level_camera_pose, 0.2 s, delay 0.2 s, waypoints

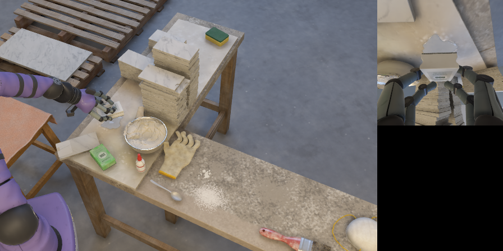R -308 1173 1040, 62 73 27, -40 0 92, 50, tips 18 -33 147, 18 33 147, -18 16 144, -18 -15 143. Camera 1245, -1 78 63, 100 1 0
R423793510562573527460500592050t500500500i500500500m500500500r500500500

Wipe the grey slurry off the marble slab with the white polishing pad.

R423797510562573527461500592035t500508499i500488498m500505501r500495502
